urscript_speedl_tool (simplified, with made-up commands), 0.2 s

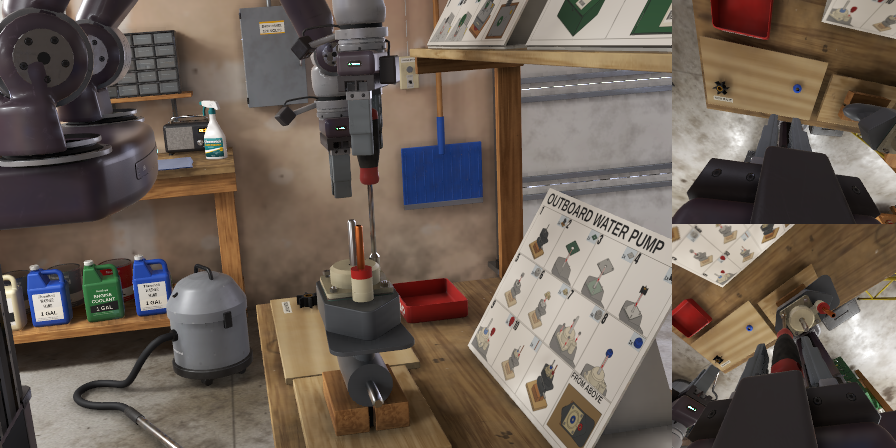R 33 143 1062, -1 100 -1, -26 -1 -97, 48. L -8 250 1305, 0 100 0, 14 0 -99, 19. Base. Camera 533, -2 23 97, 100 7 0

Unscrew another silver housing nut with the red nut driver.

right: speedl(in_tool([-0.002, -0.005, -0.003, 0.01, -0.01, 2.07]), a=5)
right: rq_move(124)
left: speedl(in_tool([0.000, 0.000, 0.000, 0.00, 0.00, 0.00]), a=5)
left: rq_move(203)
set_base([0.000, 0.000, 0.00])
